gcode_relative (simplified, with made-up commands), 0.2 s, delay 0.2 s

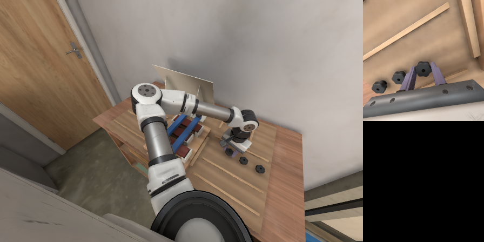R 617 -104 45, 0 0 -100, 50 87 0, 37. Base. Camera 247 26 590, 66 22 -72, 32 -95 0

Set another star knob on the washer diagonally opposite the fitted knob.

G91 G1 X-10.2 Y30.6 Z22.9 A0.0 B-0.2 C16.0 S27.9
